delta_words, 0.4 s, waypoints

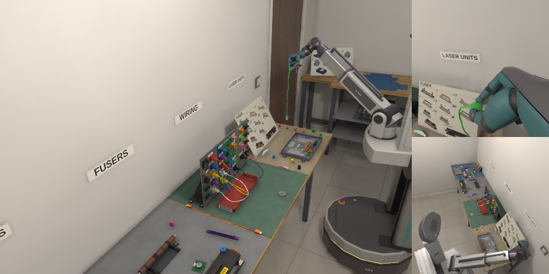R 546 645 2140, -36 74 -57, -85 -1 53, 0, tips 17 34 122, 16 60 122, 7 33 70, -8 29 64, -17 31 57. Base. Camera 1964, -3 47 88, 100 6 0

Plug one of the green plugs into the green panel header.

R right 10 down 4 near 75 ccw 3 open 1t501517494i502485495m500500500r500500499l501500501 B500500500
